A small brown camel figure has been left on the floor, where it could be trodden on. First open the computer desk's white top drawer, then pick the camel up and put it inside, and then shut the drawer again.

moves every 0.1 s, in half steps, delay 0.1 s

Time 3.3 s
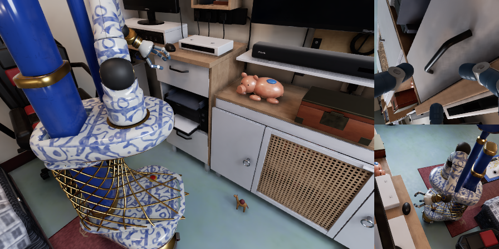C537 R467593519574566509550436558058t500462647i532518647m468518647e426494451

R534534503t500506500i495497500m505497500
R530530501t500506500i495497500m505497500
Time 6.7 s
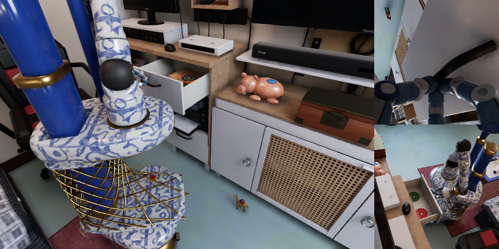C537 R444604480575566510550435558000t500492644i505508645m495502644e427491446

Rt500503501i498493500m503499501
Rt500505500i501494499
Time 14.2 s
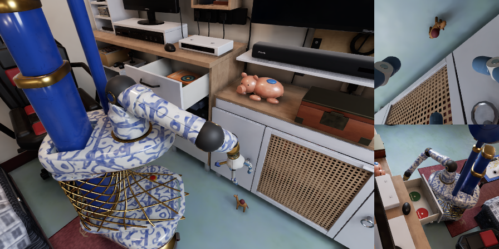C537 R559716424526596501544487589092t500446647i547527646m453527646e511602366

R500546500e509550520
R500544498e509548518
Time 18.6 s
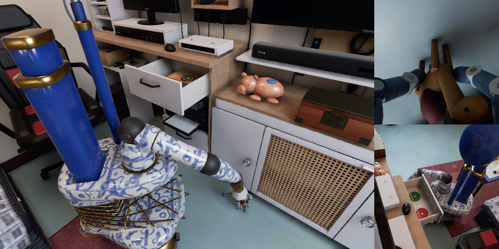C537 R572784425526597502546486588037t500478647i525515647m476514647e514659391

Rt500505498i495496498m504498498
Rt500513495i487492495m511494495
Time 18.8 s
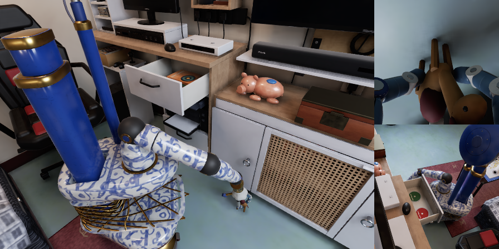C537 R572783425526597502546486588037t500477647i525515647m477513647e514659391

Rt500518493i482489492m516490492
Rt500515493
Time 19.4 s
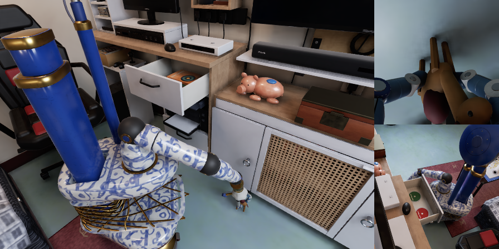C537 R572784425526596502546486588027t500481646i517513644m481515645e514659391

R496486498
R492464496
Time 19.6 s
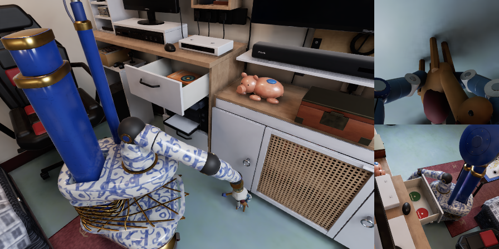C537 R572783425526597502546486588027t500480646i517513645m481515645e514659391

R488436492500502500500
R482410489500504502500t500514493i493492496m512486492e521424463
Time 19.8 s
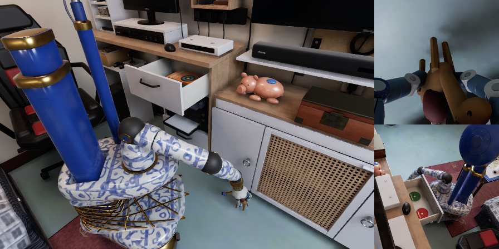C537 R571778425526596502546486588027t500480646i517513645m481514646e516655389

R482392487500506502500t500516493i491491495m514484491e515408457
R483382485500508504500t500517492i490489494m516483490e511406464
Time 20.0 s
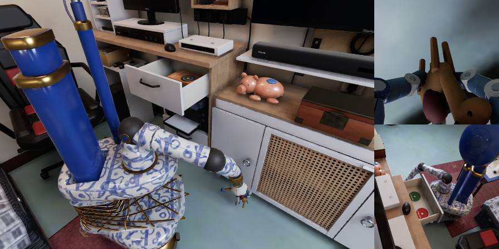C537 R569767423526597501548486587027t500480646i516512645m481514645e518646383

R485380482500510504500e503406466
R487380480500514504500
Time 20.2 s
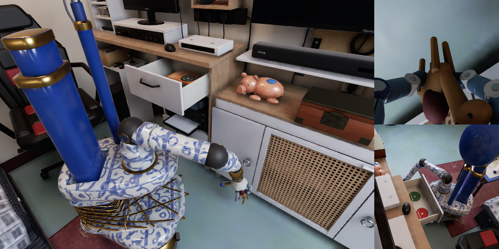C537 R567754422525597500550487585026t500480646i516512644m481514646e518635377

R489378480500516506500m515482489
R489378480500516506500e487408484
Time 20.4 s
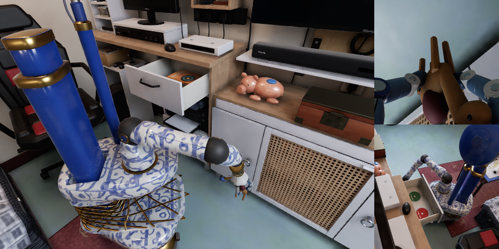C537 R566741420524597499555487582026t500480646i516512644m481514646e517624373

R489378480500516506500e481414485
R489378480500518506500e480418493
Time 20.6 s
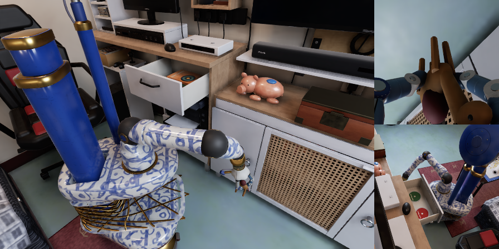C537 R565727418523597498560488579026t500480646i516512644m481513646e515613369

R489378482498518506500t499517492i492489495e476420497
R489378484498516504500e474424501
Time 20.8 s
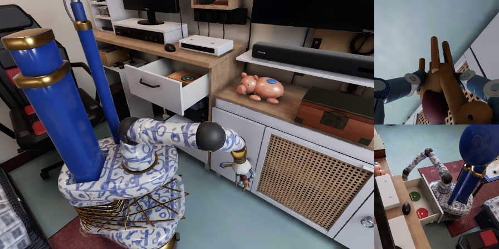C537 R564714416521598496566489575026t500480646i516512644m481513646e512603366

R488378488500516504500e472428507
R486378494500518504500e470430511
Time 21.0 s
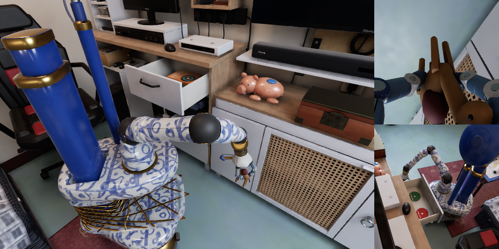C537 R563704414520598494569490572026t500480646i516512644m481513646e507593364

R486378500500518502500t499517492i493490496e471434517
R484378505498516502500e471436523
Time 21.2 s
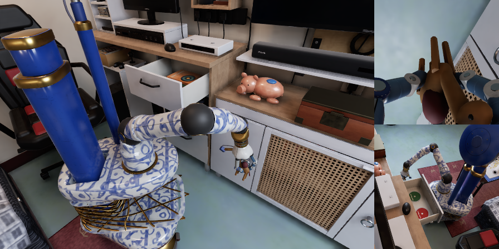C537 R561687414519598493575491566026t500480646i516512644m481513646e502584364

R482378511498516502500e471440529
R479378517500516502500t499517492i494489496m516482488e473444533
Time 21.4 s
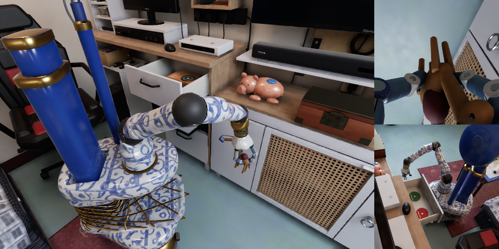C537 R559673415518598491578491561026t500480646i516512645m481513646e497577364

R479378521500516502500e473448537
R477380527500518500500e477452543
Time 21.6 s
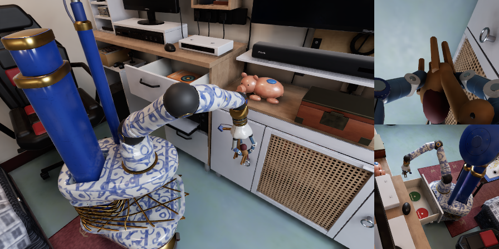C537 R557660417517598490582492557026t500480646i516512645m481513646e492569366

R475384533500518500500e480456549
R473384537500516498500e484460553
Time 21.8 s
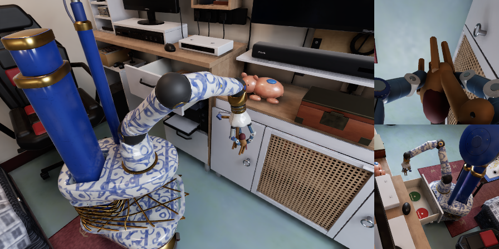C537 R555650419517598488585492552026t500480646i516512645m481513646e487563369

R471386541500514498500t499517492i495490496m516481488e486464557
R472388545500516498500e492468560
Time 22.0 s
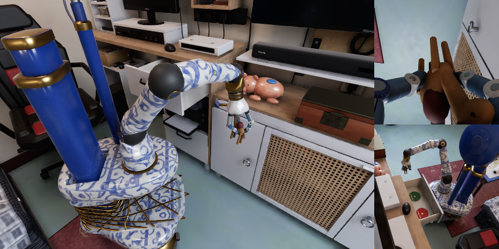C537 R552635424517598487588491546026t500480646i516512645m481513646e482558372

R470390549500516498500e496474564
R468390553500514498500e500478566
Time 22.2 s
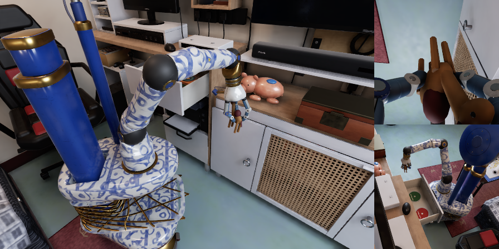C537 R549623430517597485591490541026t500480646i516512645m481513646e479553377

R466392553500514496500e504484568
R466394553500514496500t499517492i496490497e508488570
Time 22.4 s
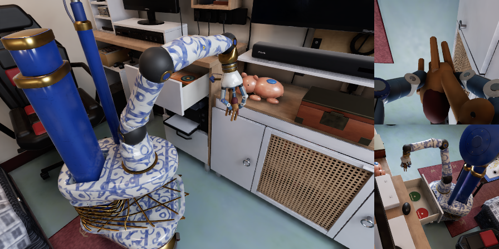C537 R545611436518597484593489536026t500480646i516512645m481513646e476550382

R462394555502514496500t499517492i497490497m516481487e514492572
R456398558502516496500t499517492e516496571
